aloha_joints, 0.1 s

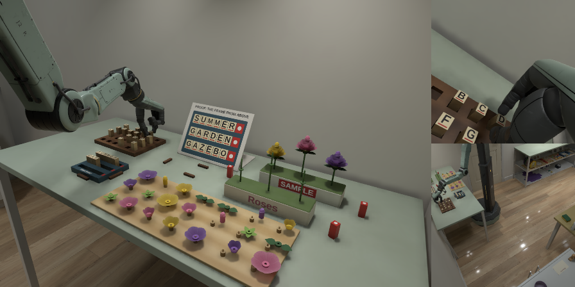R joints -68 20 79 -18 -65 30, 354 579 48, 2 2 -100, 76 65 2, 9, tips 19 36 148, 21 77 150, 8 52 89, -13 48 79. Torso joints 693. Camera 351 -544 445, 22 90 -38, 97 -23 3
[-1.194, 0.345, 1.385, -0.319, -1.137, 0.530, 0.08, 0.019, 0.036, 0.148, 0.021, 0.077, 0.150, 0.008, 0.052, 0.089, -0.013, 0.048, 0.079, 0.693]

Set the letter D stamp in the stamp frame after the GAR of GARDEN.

[-1.194, 0.345, 1.386, -0.319, -1.137, 0.530, 0.03, 0.019, 0.040, 0.148, 0.021, 0.073, 0.150, 0.008, 0.052, 0.089, -0.013, 0.048, 0.080, 0.693]
